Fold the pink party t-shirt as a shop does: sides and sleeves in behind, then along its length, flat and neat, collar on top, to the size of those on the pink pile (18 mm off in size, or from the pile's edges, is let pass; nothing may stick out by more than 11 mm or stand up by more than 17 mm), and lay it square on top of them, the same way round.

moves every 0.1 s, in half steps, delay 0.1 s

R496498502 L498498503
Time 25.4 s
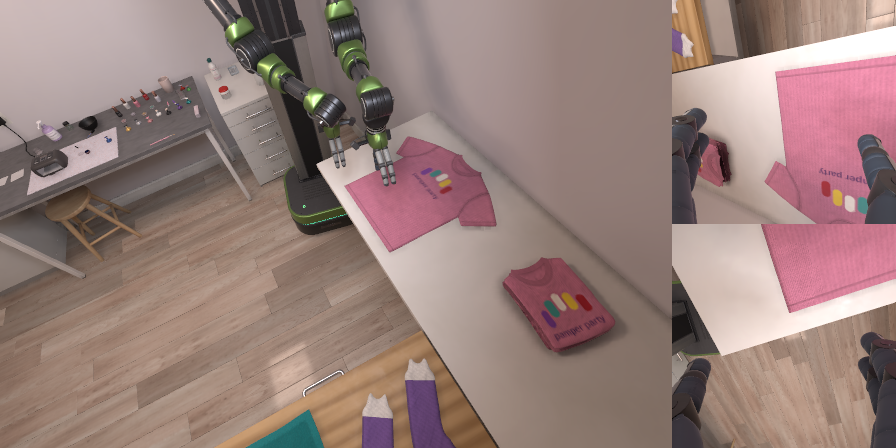C556 R470701466500600500522500402126t500425646i512574647m488574647e414624508 L510690422510588453481548586126t500575645i512426647m488426647e488627518

B497503503
B490512512
L499496504 B480523523
B470533533
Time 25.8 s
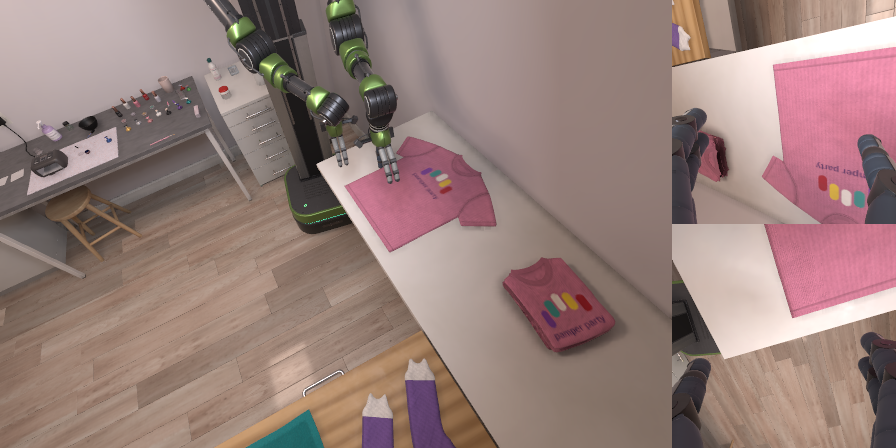C556 R474701469500600501524501403126t500425646i512574647m488574647e417624510 L515690426512588454479547586126t500575645i512426647m488426647e491627521

B463540540
B461544543
B462542542
B466537537
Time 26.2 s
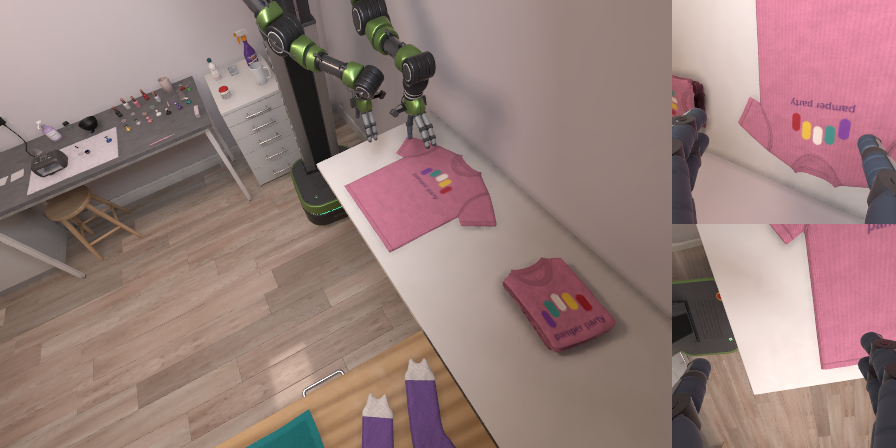C556 R502701498500600500536500407126t500425646i512574647m488574647e437624529 L548689461517588455469548582126t500575645i512426647m488426647e510628548

B473529530
B483519520
R490500493
hold
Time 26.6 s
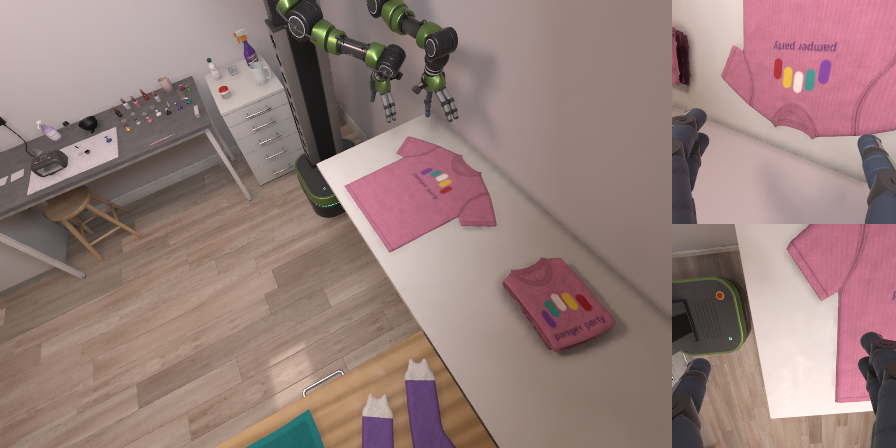C556 R517700518500600500543500410126t500425646i512574647m488574647e452624545 L565689484520588456462548579126t500575645i512426647m488426647e523627570

hold
hold
hold
hold
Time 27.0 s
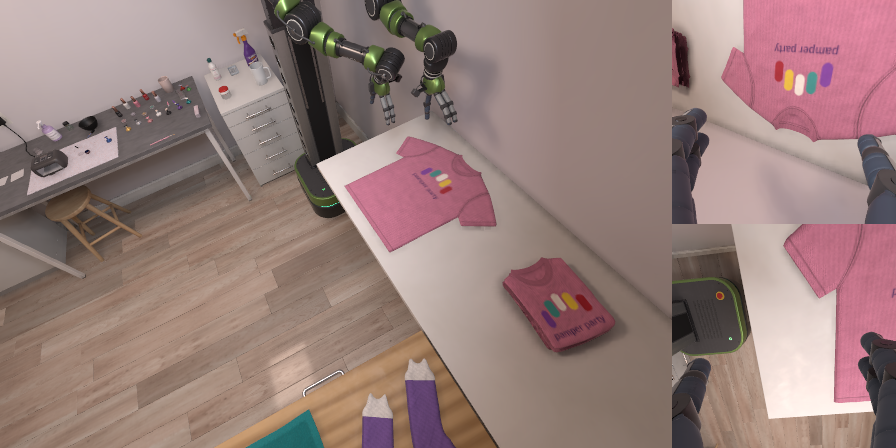C556 R516701515500600501542501409126t500425646i512574647m488574647e453623545 L564690481520588457463547580126t500575645i512426647m488426647e523627570

hold
hold
hold
hold
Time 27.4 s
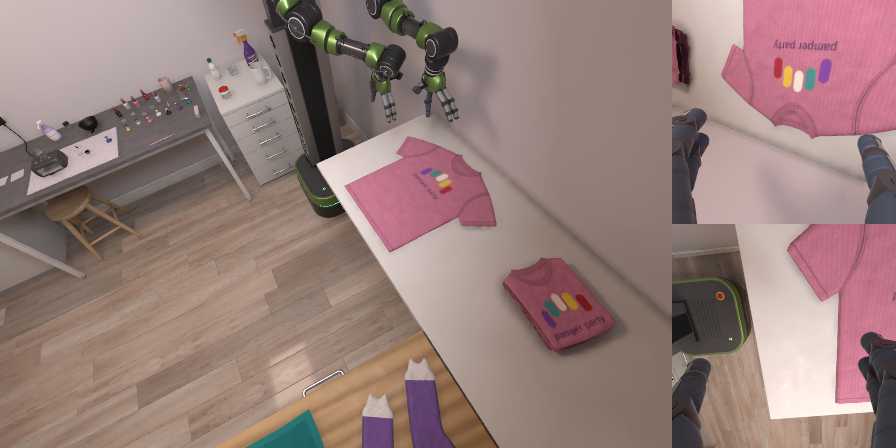C556 R517701517500600500543500410126t500425646i512574647m488574647e453624546 L565690483520588457462548579126t500575645i512426647m488426647e523627571

hold
hold
hold
R496498499495500496500 L496494505501504498500
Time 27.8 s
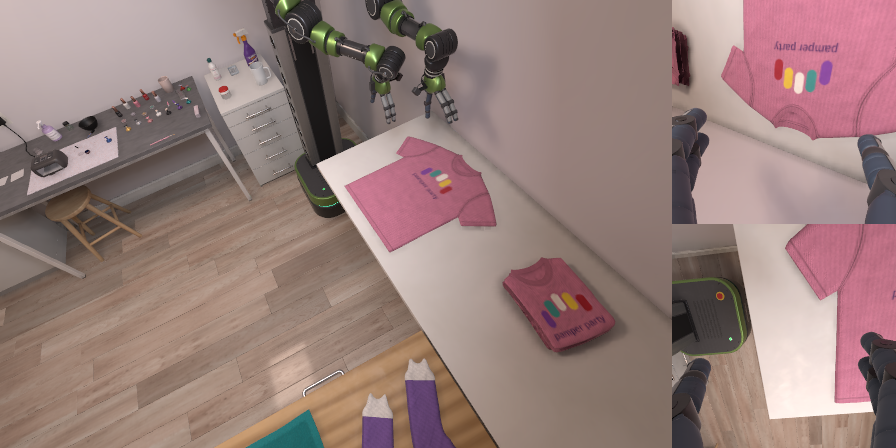C556 R516701516500600500542500409126t500425646i512574647m488574647e453623546 L565690482520588457463548580126t500575645i512426647m488426647e523627571

R492500494490498490500 L495492504502508497500
R485500486485498484500 L494490501505514494500
R479498484478496479500 L493486502506518492500
R473498480474496475500 L493484502507522490500
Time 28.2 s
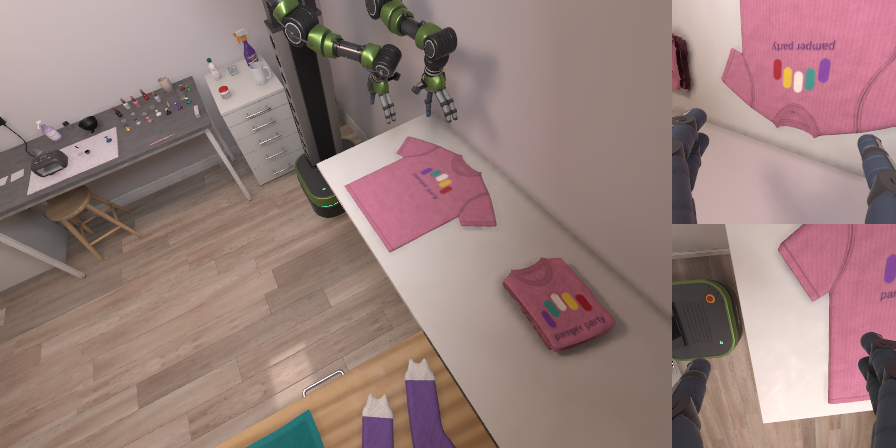C556 R516701515506600494543492410126t500425646i512574647m488574647e449628548 L565689482520588457468547582126t500575645i512426647m488426647e523627571

R470498477469494472500 L492480504508524489500
R468498473469490474500 L494478505508526489500
R464498471470486477500 L495478504510528487500
R462496467473478490500 L496478505510530487500
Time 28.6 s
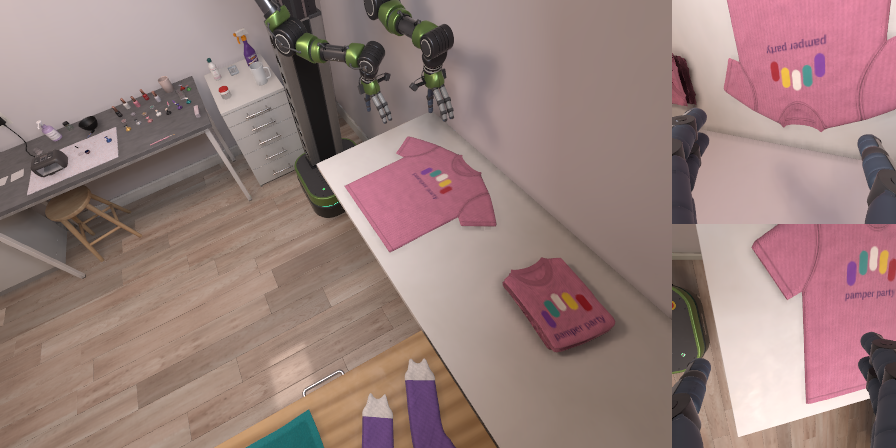C556 R511701510522595478544470415126t500425646i512574647m488574647e436639555 L564686483519589459483545588126t500575645i512426647m488426647e521627570

R458496463473470500500 L496478502510532487500
R453494463474466508500 L498476503510532487500
R449492462474464511500 L498476503510532487500
R447490461473464512500 L496474505510532487500
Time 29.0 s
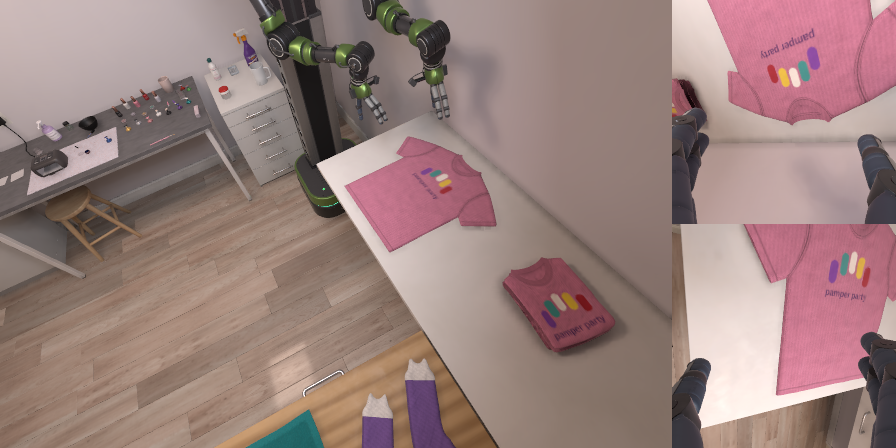C556 R504700503528590467557457430126t500425646i512574647m488574647e428643559 L564682483518590460504540592126t500575645i512426647m488426647e520627570

R447486461473464512500 L496472505510532487500
R447486461473466512500 L495472506510532487500
R449486462474466511500 L496472505510532487500
R453486463478464513500 L496474505510532487500
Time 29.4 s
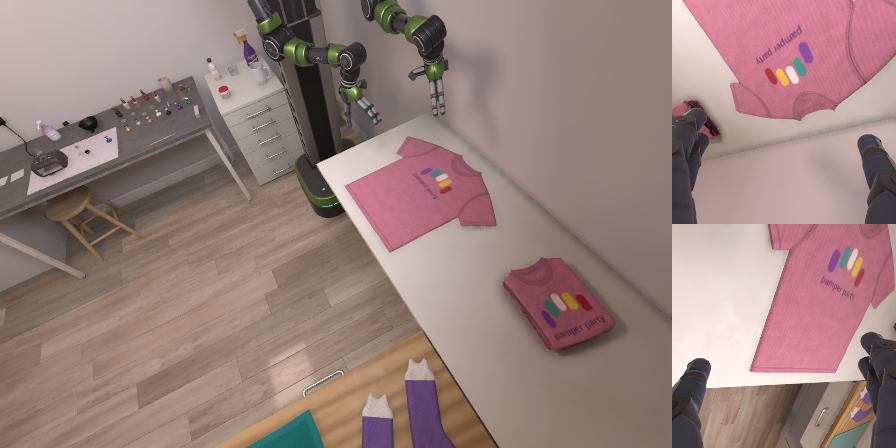C556 R495698496529587460574453452126t500425646i512574647m488574647e423645562 L563678484517591462525533591126t500575645i512426647m488426647e519628570

R459486462481464516500 L498474503510532487500
R464482461486464519500 L496474505510534487500
R466482462492464521500 L495474504510536487500
R468480463495464524500 L495474504511536488500
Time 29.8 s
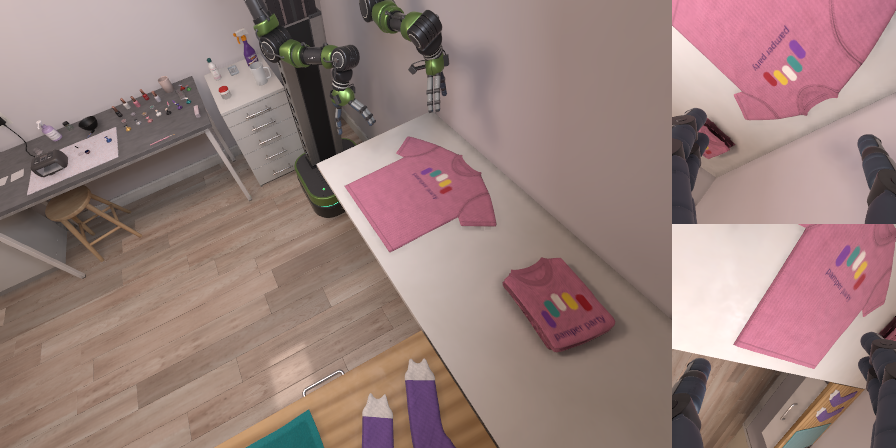C556 R489696490531585457585455472126t500425646i512574647m488574647e419647563 L563674484517592464542527587126t500575645i512426647m488426647e517628570

R468478463495462526500 L495472504510536490500
R469476464494462525500 L495472504510536490500
R471476466494462525500 L494472505510536490500
R472474467495464524500 L492472504511536488500
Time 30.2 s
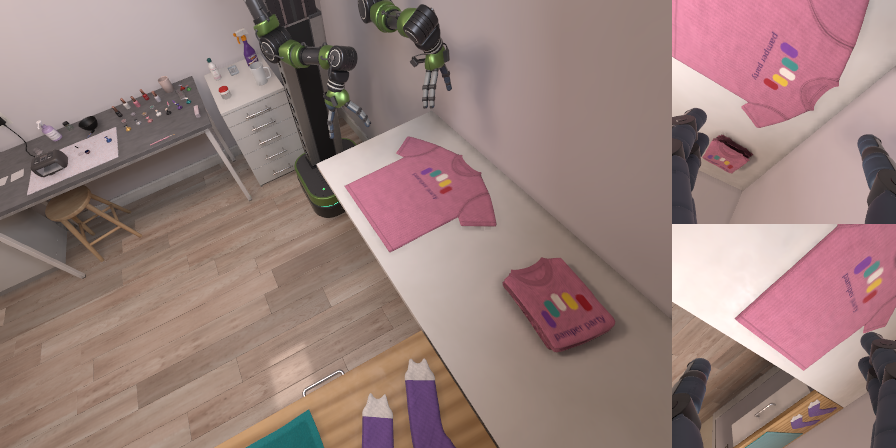C556 R484692483527588461594468493126t500425646i512574647m488574647e420646561 L562670484515593466562518577126t500575645i512426647m488426647e516629571

R475474466494464525500 L492472504511536488500
R475472466494464525500 L490472503510536490500
R478472466494464525500 L490472503508536489500
R480472470495466524500 L492474504508532489500
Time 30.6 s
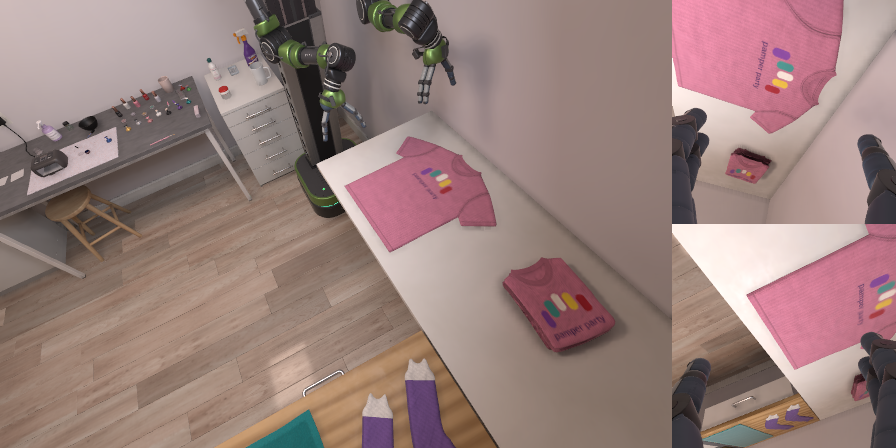C556 R479688477522591464597482516126t500425646i512574647m488574647e421645559 L561665485513594469578509562126t500575645i512426647m488426647e514630572

R483472472496468522500 L492476504507530490500
R486478479497474518500 L493480502508524493500
R489482484498480513500 L493484502506518495500
L496490502504510495500
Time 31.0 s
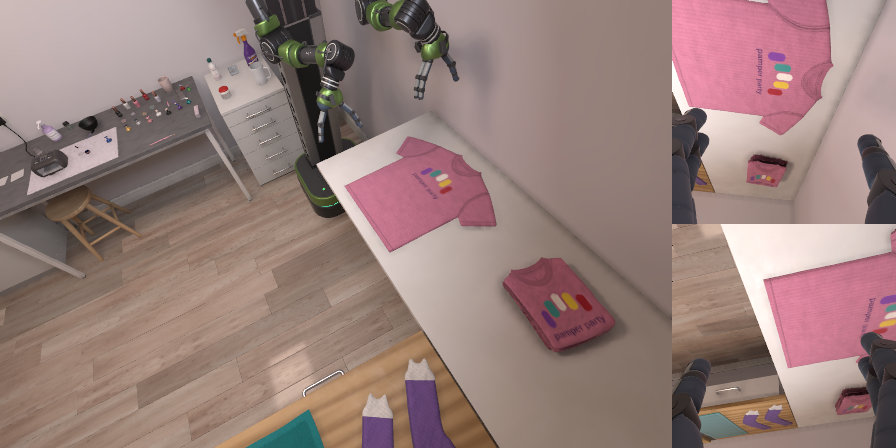C556 R476684471517593466593496536126t500425646i512574647m488574647e422645557 L560661485513595471589501546126t500575645i512426647m488426647e513632573

R498494496 L498496503501506498500
hold
hold
L499498502
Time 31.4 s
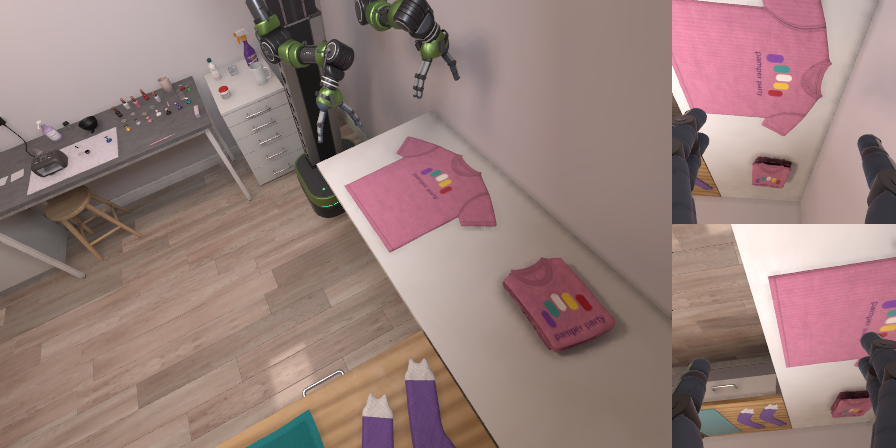C556 R475683470516593466592499539126t500425646i512574647m488574647e422645556 L560660485513595472591500542126t500575645i512426647m488426647e512632573

hold
hold
R498498503 L496496502
R496498505
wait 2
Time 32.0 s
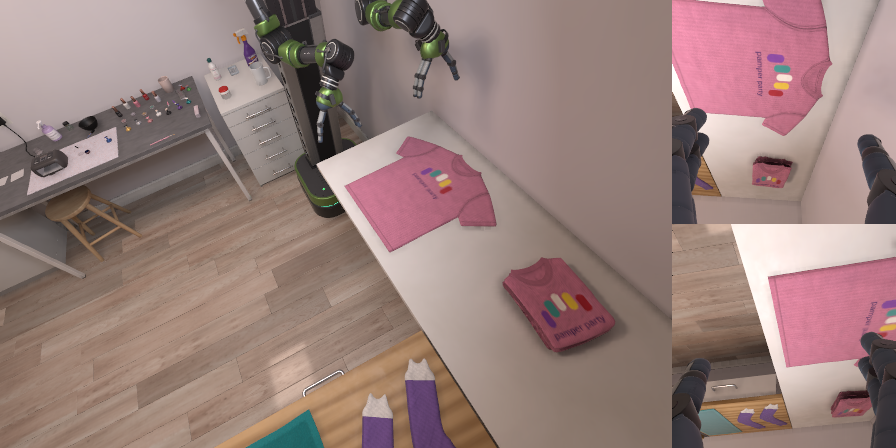C556 R475683470516593466592499539126t500425646i512574647m488574647e422645557 L560660485513595472591500542126t500575645i512426647m488426647e512632573

L498498503
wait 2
R499502502 L499502502
R499512502e502512497 L499512502e502512497
R499528502e502528497 L499526502e502528497
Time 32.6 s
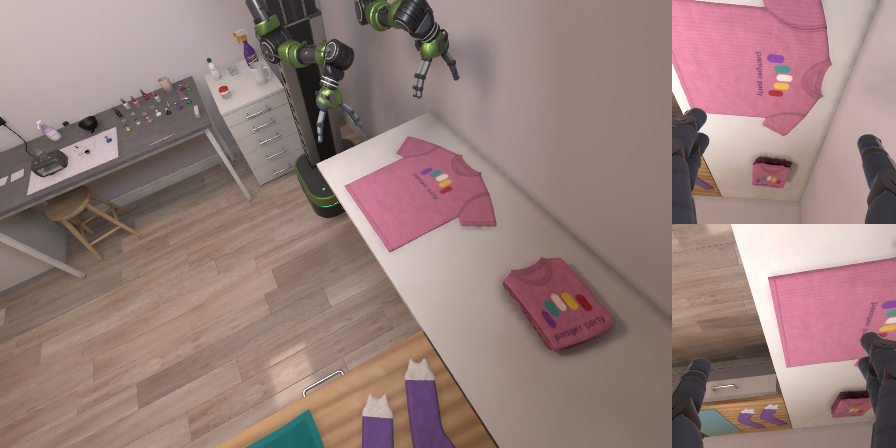C556 R475683471516593466592499539126t500425646i512574647m488574647e422645557 L560660485513595472591500542126t500575645i512426647m488426647e512632573

R499544502e501544498 L498544503e501544498
R499558502e501550498 L499558502e501550498
R499560502e501552498 L499560502e500552500
R499558502e501552498 L499558502e501552498
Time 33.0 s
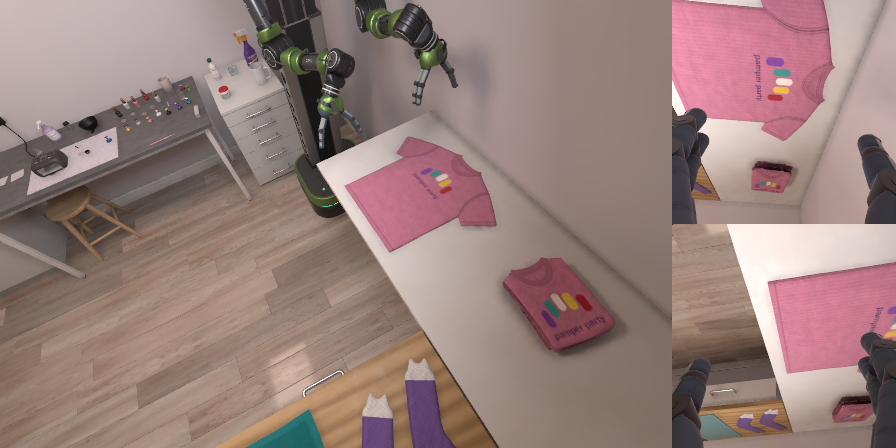C556 R475691471516593466592499539126t500425646i512574647m488574647e422651557 L559669485513595472591500542126t500575645i512426647m488426647e512638573

R499552502e501552498 L499552502e501550498
R499550502e501552498 L498550503e502550497
R499550502e501552498 L498548503e501550496
R499552502e501552498 L499550502e501550498
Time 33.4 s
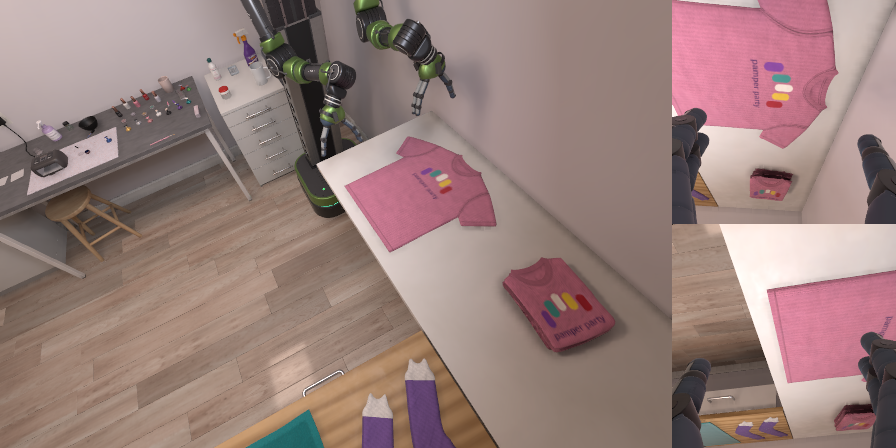C556 R475701471516593466592499539126t500425646i512574647m488574647e421660557 L559678485513595472591500542126t500575645i512426647m488426647e512648573

R499550502e501552498 L499550502e502550497
R499548502e502552497 L499550502e502550497
R499540502e502552497 L499542502e502550494
R499528502e502540497 L499528502e502538494
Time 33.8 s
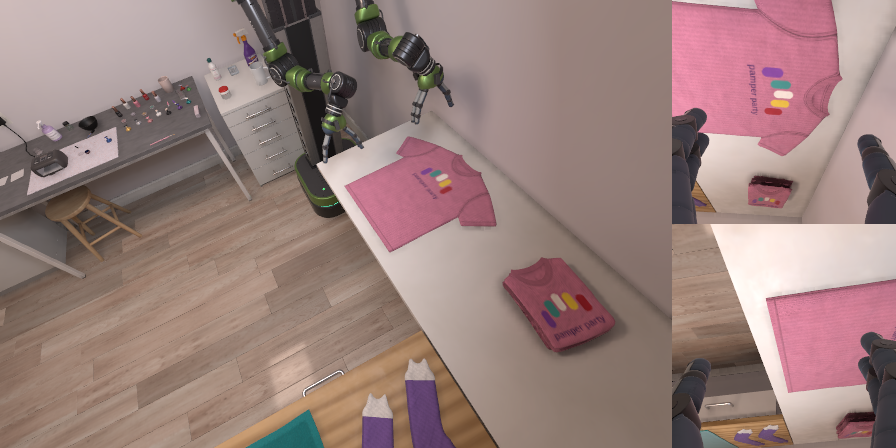C556 R475710471516593466592499539126t500425646i512574647m488574647e421670557 L559687485513595472591500542126t500575645i512426647m488426647e512657573

hold
hold
hold
hold
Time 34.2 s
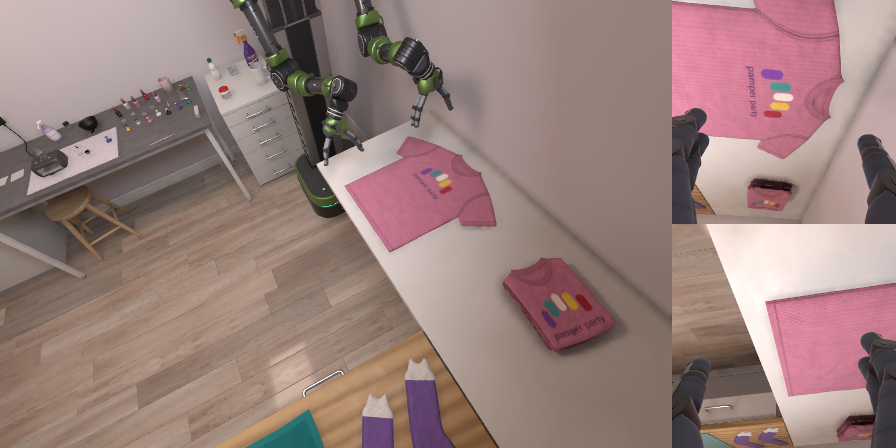C556 R475712471516593466592498539126t500425646i512574647m488574647e422675557 L560690485513595472591500542126t500575645i512426647m488426647e512662573

hold
hold
R500500500500494503500t500507500i500493500m500493500 L498500506501504498500t500492500i500508500m500508500
R500498497500490503500t500512500i500488500m500488500 L497500510503508500500t500488500i500512500m500512500
R501498496501482506500t500511500i500489500m500489500 L495500516504514498500t500489500i500511500m500511500
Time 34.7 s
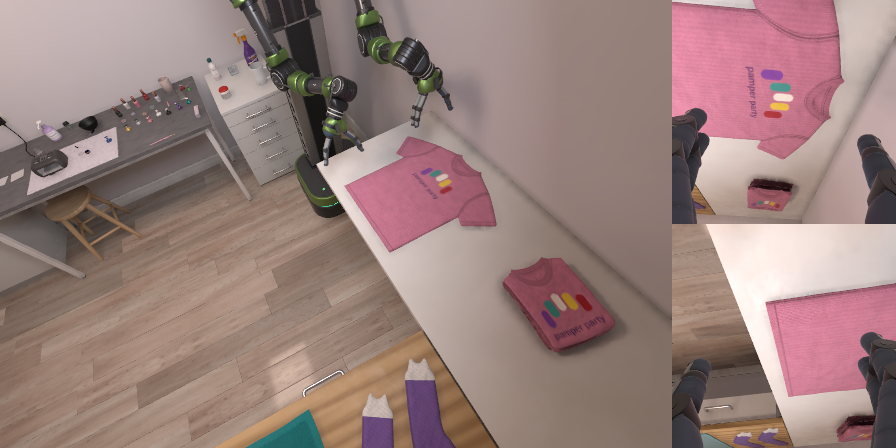C556 R475713471516593466592499540126t500427646i512572647m488572647e422675557 L560690485513595472591500542126t500573646i512428647m488428647e512662573

R500500493502476507500t500511499i500490499m500490499 L494500521506518499500t500489500i500511500m500511500
R502502491503470510500t500511500i500489500m500489500 L492504524507522498500t500489500i500511500m500511500
R503504490503468510500t500511500i500489500m500489500 L490508527507526498500t500489500i500511500m500511500
R504506488502466511500t500512500i500488500m500488500 L491512528508528496500t500489500i500511500m500511500
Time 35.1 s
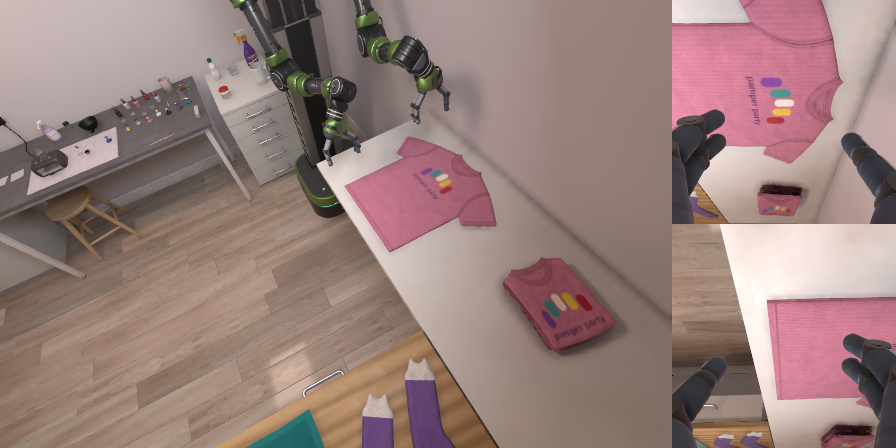C556 R476713469516594470586502551098t500442646i512557647m488557647e421675556 L559690488511596474595498533098t500558646i512443647m488443647e512664576

R504506488503466512500t500511500i500489500m500489500 L491516528510528497500t500489500i500511500m500511500
R503508490503464512500t500511500i500489500m500489500 L492518527510528497500t500489500i500511500m500511500
R503508490503464512500t500511500i500488500m500488500 L490520527508528499500t500489500i500511500m500511500
R503510490502466511500t500512500i500488500m500488500 L491522526507528498500t500489500i500512500m500512500
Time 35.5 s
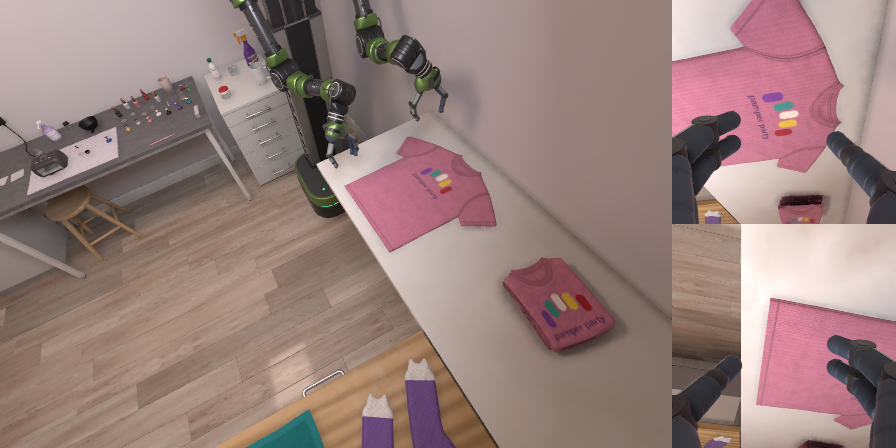C556 R477714467515596475573506568072t500455646i512544647m488544647e422674555 L557693493509597477599495516072t500545646i512456647m488456647e511668581

R503510490503466510500t500512500i500488500m500488500 L490524527508528496500t500488500i500512500m500512500
R503512490503466510500t500501500i500499500m500499500 L491526526510528497500t500495500i500503500m500503500
R502514491504464511500t500510498i500492499m500492499 L492528527510528497500t500490498i500508499m500508499
R502516491503464512500t500504500i500496500m500496500 L492530524508528499500t500496500i500504500m500504500
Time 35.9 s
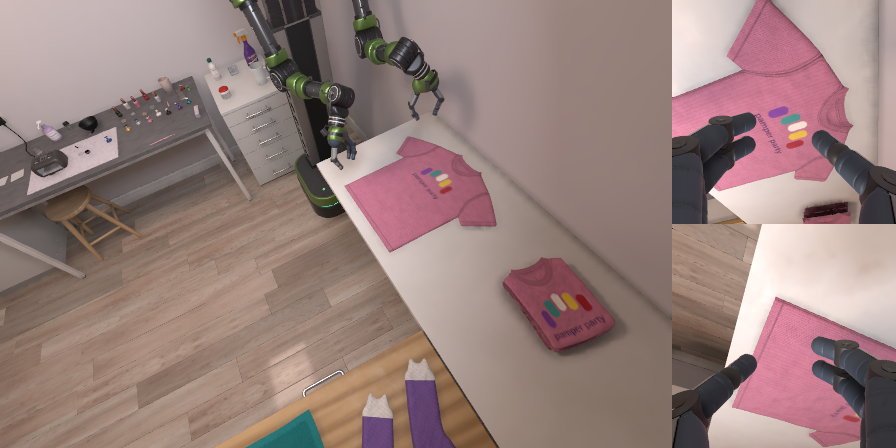C556 R477716466514597479559509580048t500467646i512532647m488532647e421674554 L556697497507598480600493501049t500533646i512468647m488468647e509671586

R502516491503464512500t500510498i500492499m500492499 L491532526508528499500t500490498i500508499m500508499
R503514490502466511500t500521493i500483495m500483495 L491532526508528496500t500479493i500517495m500517495
R502516491503466510500t500505499i500496499m500496499 L491534526508528496500t500495499i500504499m500504499
R503516492503466510500t500494502i500503501m500503501 L489534524508528496500t500506502i500497501m500497501
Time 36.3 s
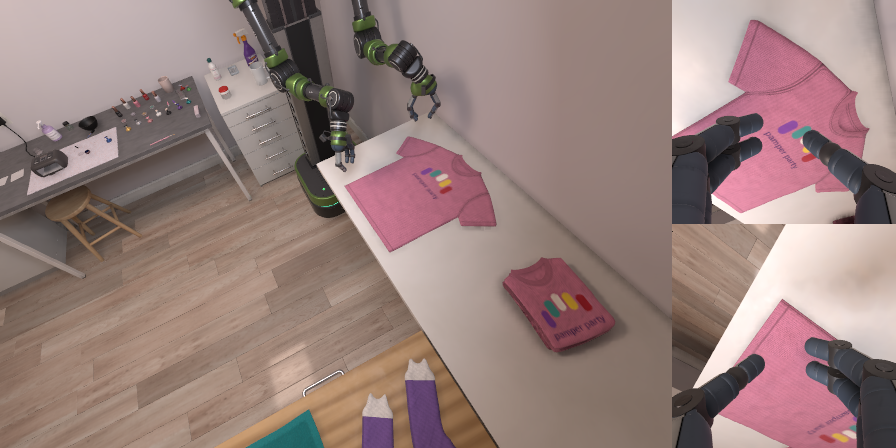C556 R478719463510598485537511592028t500478643i512523645m488523645e421674553 L554703501505599485598492482028t500521644i512477646m488477646e508673592

R503516492503464510500 L489536524508528499500
R503518492503464510500 L490536523508528499500t500508502
R502518491503464510500 L490538523507528500500
R502520491504464508500 L490542523507528500500
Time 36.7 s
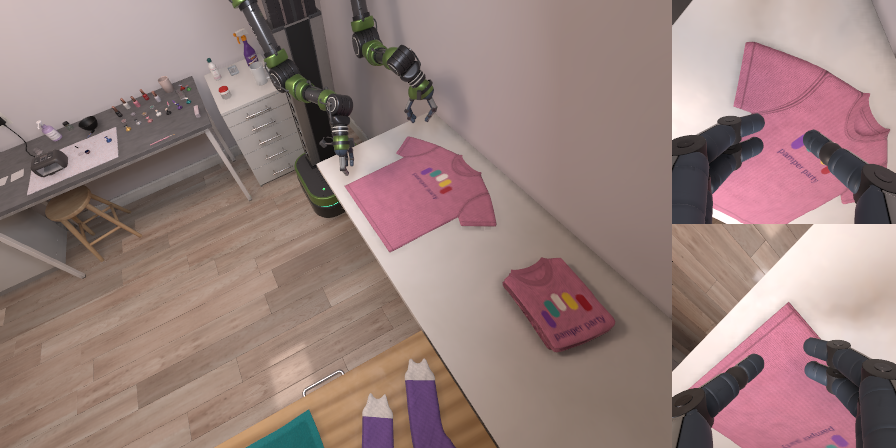C556 R478722462506599489516510598035t500473645i512526646m488526646e421673552 L553709505504599490593492465035t500526645i512474646m488474646e507676597

R503524492505464506500 L490548523507526500500
R502528494506464505500 L490554523506526502500
R502530494506464505500 L490558523506526502500
R500532493506464505500 L492562521506526502500
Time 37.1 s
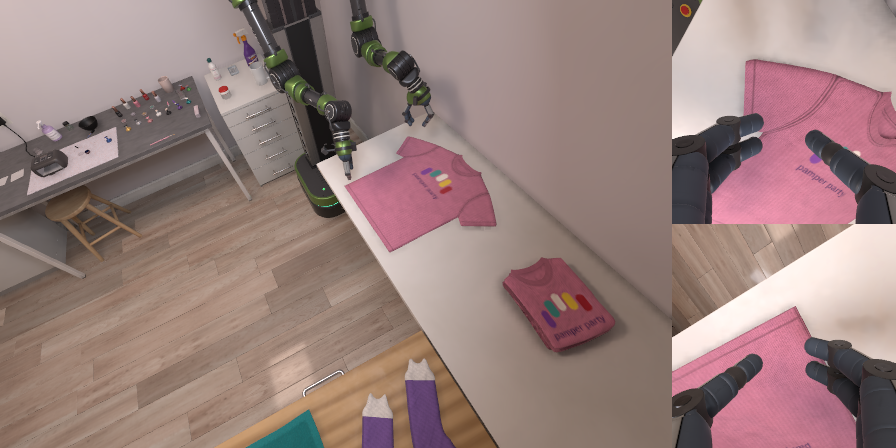C556 R479727460504600493494507600037t500472645i512526646m488526646e422672550 L551718509503600494586494450037t500528645i512474646m488474646e506677602

R500532493506466505500 L492566521506526502500
R502532494506468505500 L493566520506524502500
R502530497505470504500 L492560517506522502500
R500526497503474502500 L494550515504518501500
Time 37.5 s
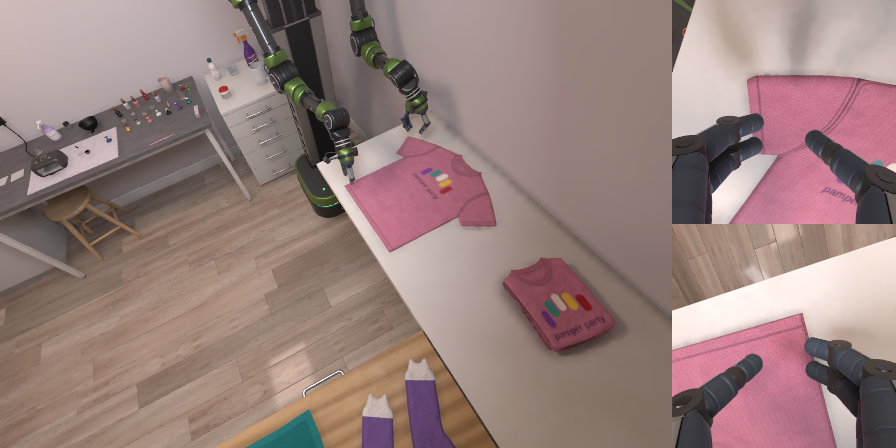C556 R479733459501600498473503596037t500472645i512526646m488526646e422671547 L550729512501600497577498437037t500528645i512474646m488474646e505679606

R500520497503480502500 L493538512503514500500
hold
L496508505500504500500
hold
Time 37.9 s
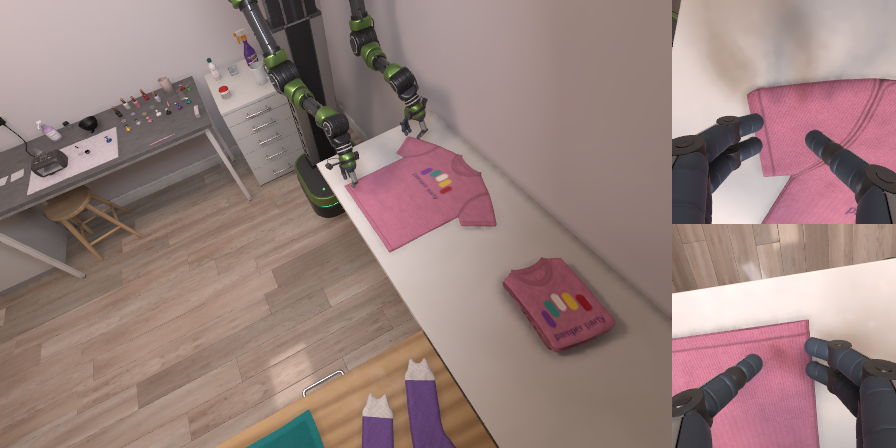C556 R479737458500600500461500592037t500472645i512526646m488526646e423670545 L549736515500600500571500430037t500528645i512474646m488474646e504679608

hold
hold
R500508503 L500508500
R500518503 L502516501
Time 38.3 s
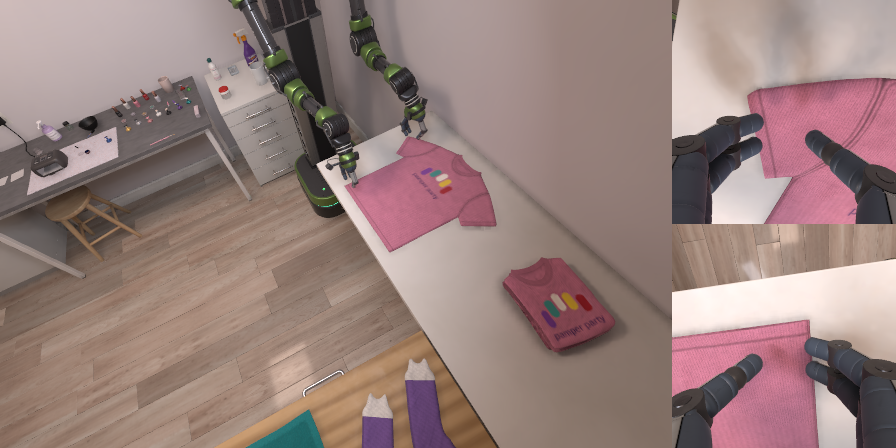C556 R480737458500600500461500592037t500472645i512526646m488526646e423670545 L549737515500600500571500430037t500528645i512474646m488474646e504679608

R500524503 L502522501
R502524501 L502524501
R502524501 L500524503
R502522501 L500522503500500500500
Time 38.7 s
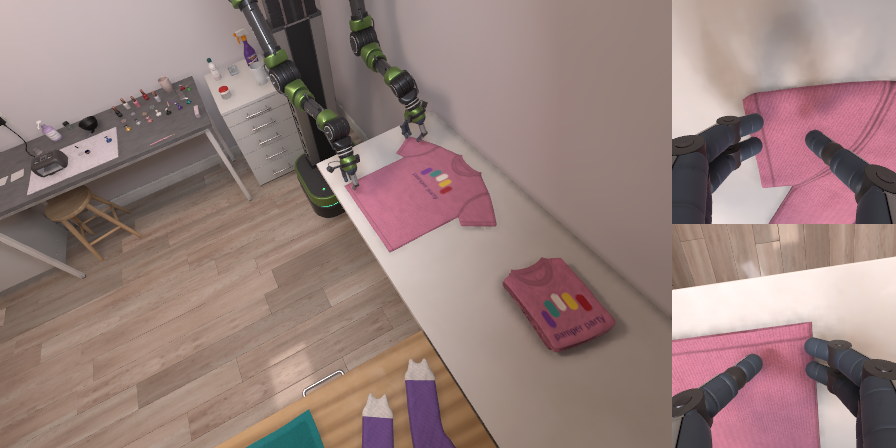C556 R480741458500600500461500592037t500472645i512526646m488526646e423670544 L550741515500600500571500430037t500528645i512474646m488474646e504679607

R499516502 L500516503
hold
hold
R499498502
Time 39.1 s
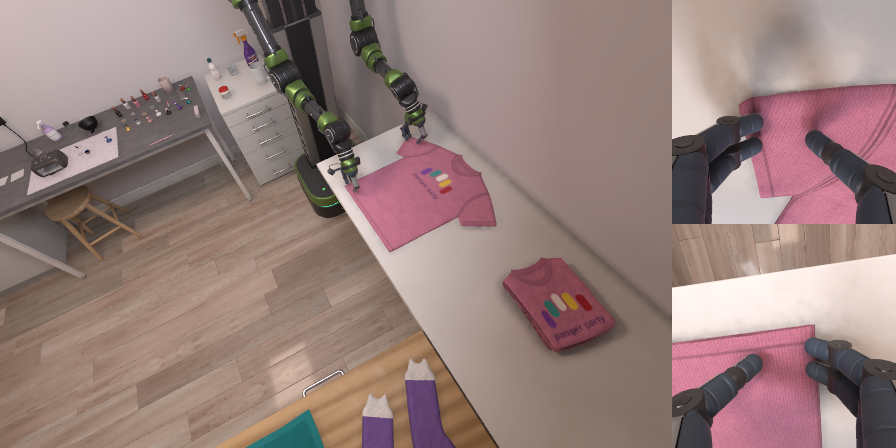C556 R480744458500600500461500592037t500472645i512526646m488526646e424669543 L550744515500600500571500430037t500528645i512474646m488474646e505679607

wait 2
R499500502 L499500502
R499504502 L499502502
R499506502 L499504502
R499506502 L499506502
R499506502
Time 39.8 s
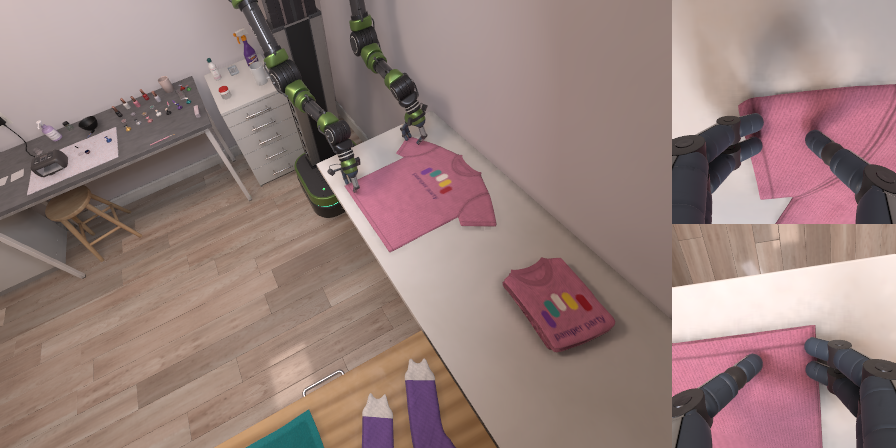C556 R480744458500600500461500592037t500472645i512526646m488526646e424669543 L550744515500600500571500430037t500528645i512474646m488474646e505679607

R499506502 L499504502
R499506502 L499504502
R499506502 L499504502
R499506502 L499504502
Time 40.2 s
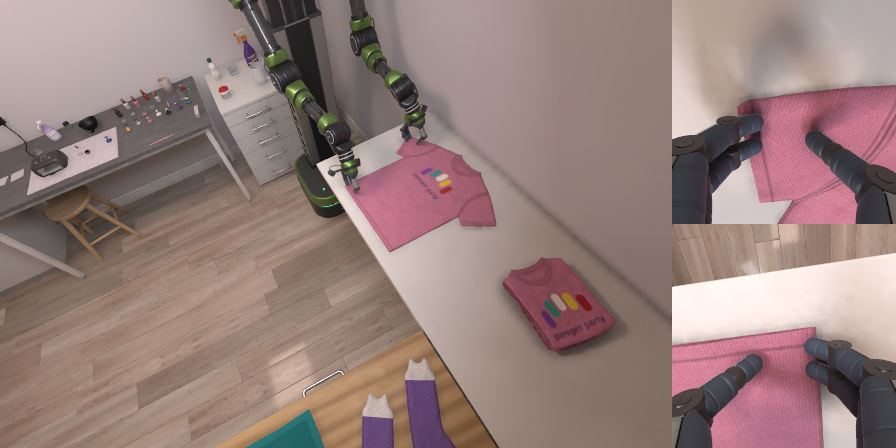C556 R480746458500600500461500592037t500472645i512526646m488526646e424669543 L550745515500600500571500430037t500528645i512474646m488474646e505679607

R499506502 L499506502
R499506502 L499506502
L500506500
L500506500
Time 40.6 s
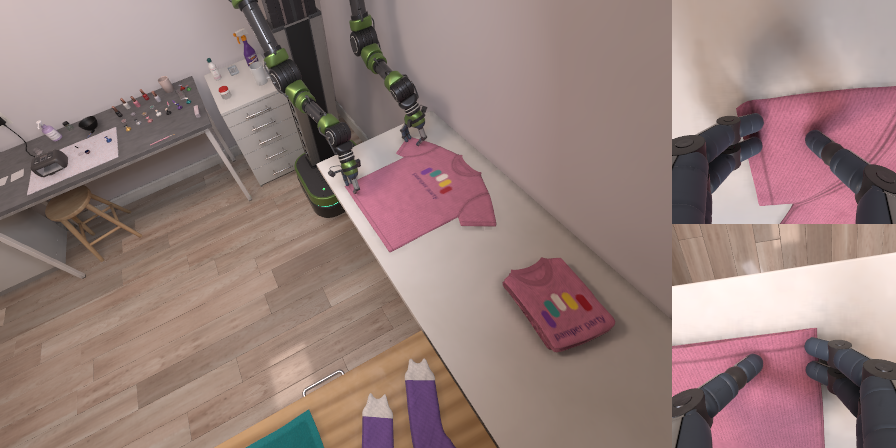C556 R480746458500600500461500592036t500473645i512526646m488526646e424668543 L550746515500600500571500430037t500528645i512474646m488474646e505679607

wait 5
Rt500498501
Rm500500501
hold
Rt500502501i500497501m500497501 Lt500498500i500503500m500503500
Rt500505500i500496500m500495500 Lt500496500i500505500m500504500
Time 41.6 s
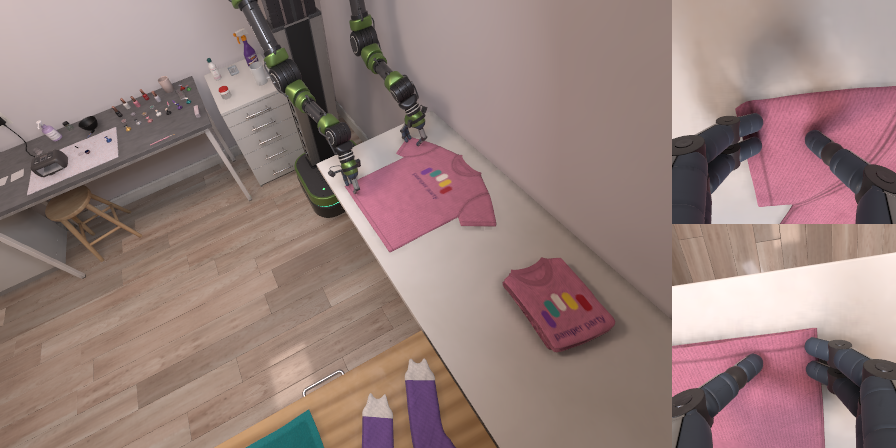C556 R480746458500600500461500592036t500473646i512526646m488526647e424668542 L550747515500600500571500430037t500527645i512474646m488474646e505679606

Rt500505500i500495500m500494500 L499504502t500496500m500505500
Rt500506500i500494500m500494500 Lt500496500i500504500m500504500
R496504505t500505500i500495500m500494500 Lt500496500i500504500m500504500
Rt500505500i500495500m500494500 Lt500496500i500504500m500504500
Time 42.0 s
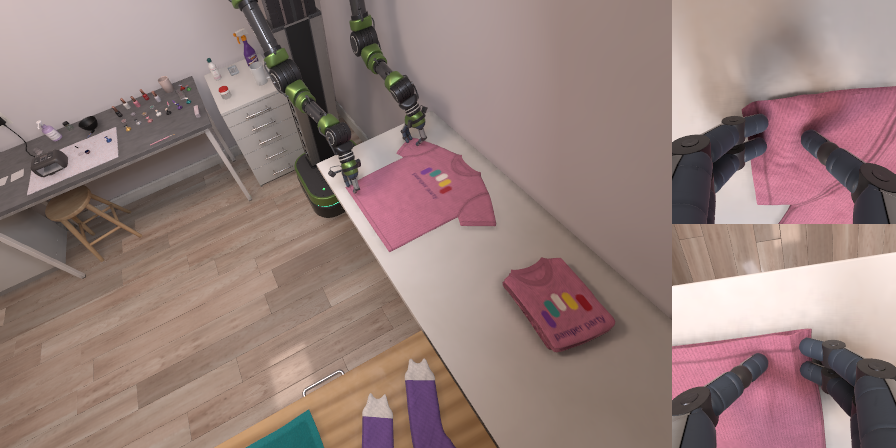C556 R480746458500600499461501592025t500478646i512521647m488520647e424668542 L550747514500600500571500430028t500523645i512478646m488478646e505679606

Rt500505500i500495500m500494500 Lt500496500i500504500m500504500
R496506505t500505500i500495500m500494500 Lt500496500i500504500m500504500
Rt500505500i500495500m500494500 Lt500496501i500504501m500504501
Rt500505500i500495500m500494500 Lt500496501i500504501m500504501
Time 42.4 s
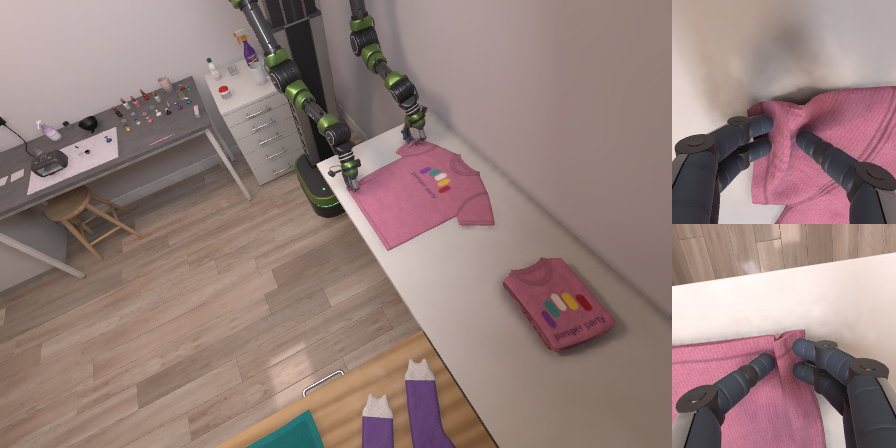C556 R480746458500600499461501592013t500484645i512515647m488514647e424668542 L550747514500600500571500430019t500519645i512483646m488483646e505679606

Rt500505500i500495500m500494500 L498506503t500496500i500504500m500504500
Rt500505500i500495500m500495500 Lt500495500i500505500m500505500
R498506503t500505500i500495500m500494500 L499506504t500495500i500505500m500505500
Rt500505500i500495500m500494500 Lt500495500i500505500m500505500
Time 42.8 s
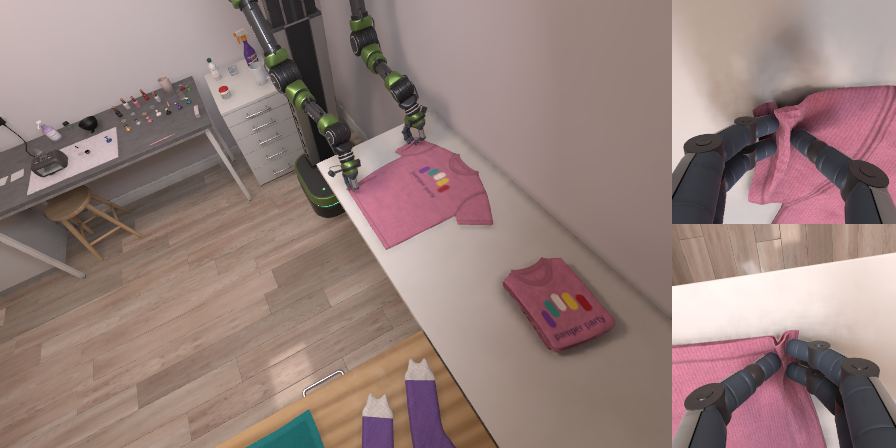C556 R480746458500600499461501592002t500489645i512510647m488508647e424668542 L550746514500600500571499429009t500514645i512488646m488488646e505679606

Rt500505500i500494500m500494500 L499504504502500501500t500495500i500505500m500505500
Rt500500499i500494499m500494499 L498506503t500495500i500505500m500505500
Rt500500499i500493499m500498499 Lt500495500i500505500m500505500
Rt500506497i500494497m500494497 L498506503t500495500i500505500m500506500
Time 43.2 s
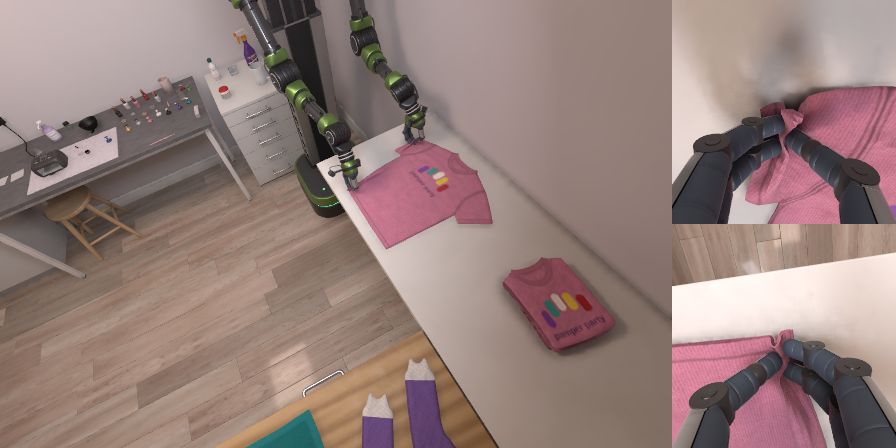C556 R480746458500600500461500592000t500489646i512507648m488505648e424668542 L550746515500600500571500429000t500509646i512492647m488492647e505679606

R498506503t500520491i500486493m500485493 Lt500500499i500506500m500506500
Rt500531482i500478487m500476486 L498506503t500500499i500507499m500507499
Rt500534477i500474484m500472483 Lt500487494i500510495m500510495
Rt500533478 Lt500473486i500518490m500518490
L499504504t500464476i500526483m500526483
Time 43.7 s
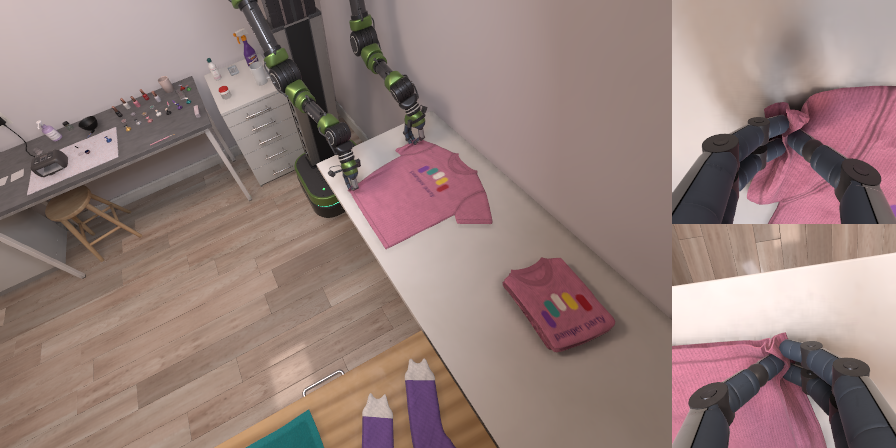C556 R480746458500600500461500592000t500492645i512505646m488504647e424668542 L550746515500600500571500429000t500511646i512496647m488496647e505679606

Ri500475485m500473484 Li500526484
Lt500466477m500526484
R498506503 L498504503
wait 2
L498506503
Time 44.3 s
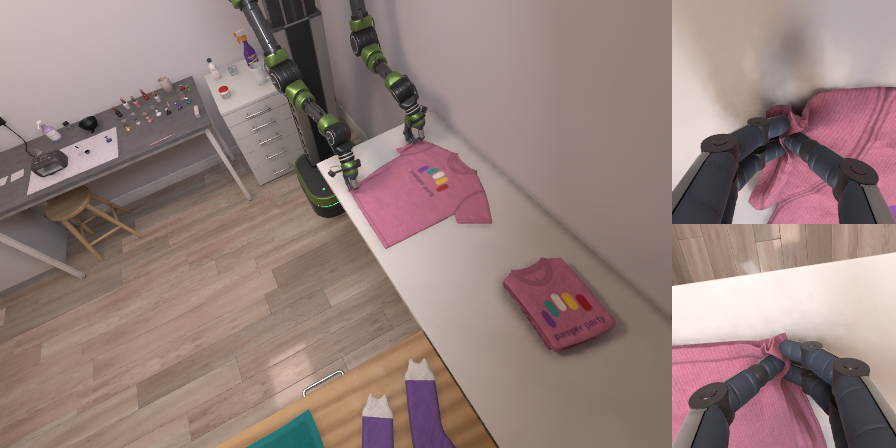C556 R480746458500600500461500592000t500492645i512505646m488504647e424668542 L550746515500600500571500429000t500508645i512497646m488495647e505679606

hold
R498504503
hold
R498506503
hold
hold
L498504503
hold
hold
L498506503
hold
R498504503
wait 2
R495498506 L499498504
R496488509 L499488504
R493476512 L499476504
R492464514 L498462503
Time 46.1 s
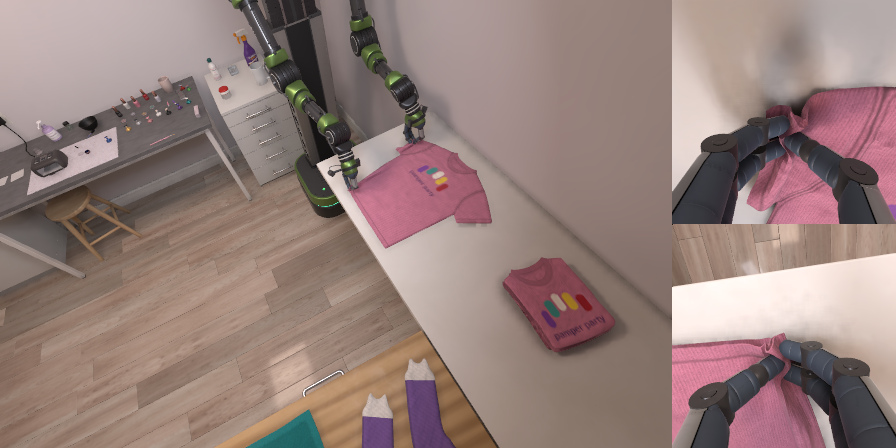C556 R480746459500600500461500592000t500492645i512505646m488504647e424669543 L550746515500600500571500429000t500508645i512497646m488495647e505679607

R490456517 L496452505
R490454520 L496446505
R490454520 L499442504
R490456520498502499500 L499442504498502499500
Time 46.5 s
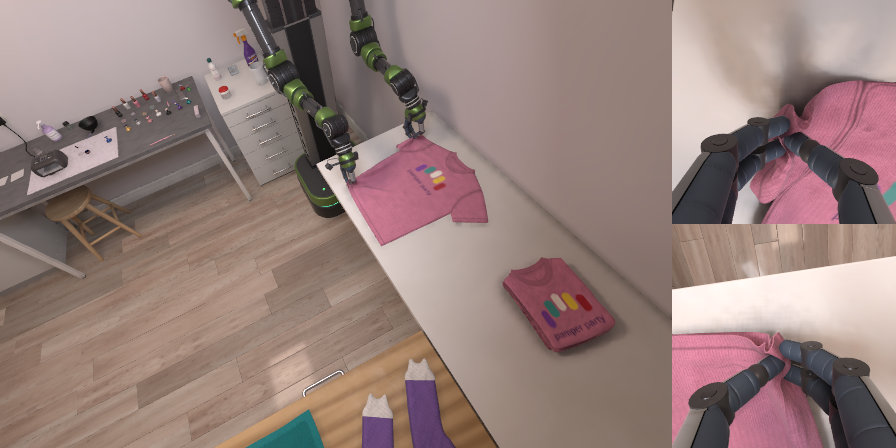C556 R479738461500600500461500592000t500492645i512505646m488504647e421671547 L550738515500600500571500429000t500508645i512497646m488495647e504679608

R489458522497502498500 L499442504497502498500
R488460523497502498500 L496444505496500499500
R488462523497500498500 L496444505496500499500
R488464523497500498500 L496444505496500499500
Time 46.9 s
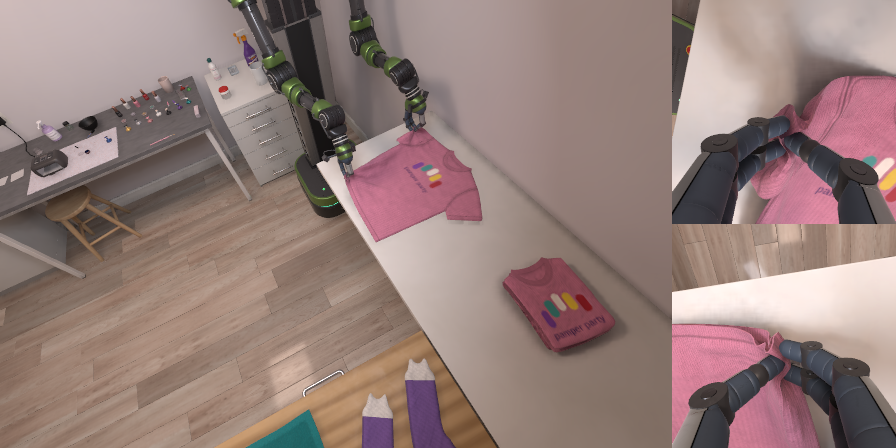C556 R477732464501600498462502592000t500492645i512505646m488504647e418674552 L550729516501600498570498429000t500508645i512497646m488495647e504679609

R488466523496500499500 L498442506497500498500
R488468526496502499500 L498442506497500498500
R489470524496502499500 L498446506497500498500
R489474524497502498500 L496452505
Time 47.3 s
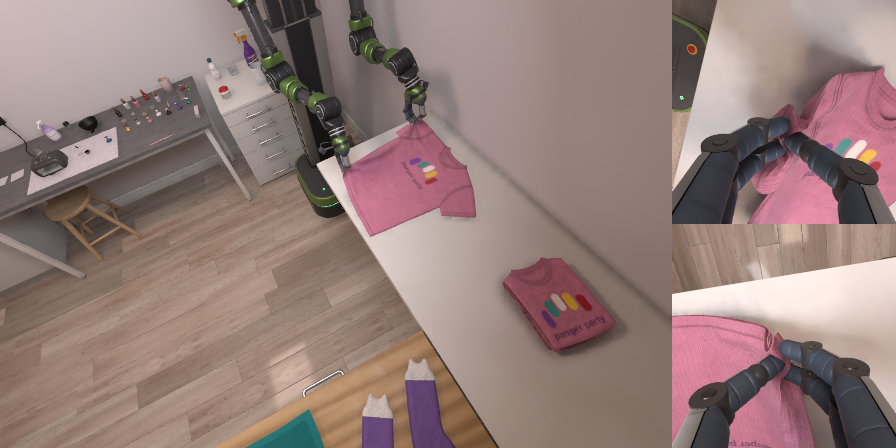C556 R475726469502600495462505592000t500492645i512505646m488504647e415676556 L549718516502600496570496429000t500508645i512497646m488495647e504680610

R490480520 L498460503497500498500
R492486514498500499500 L498470503
R496492509 L498482503
hold
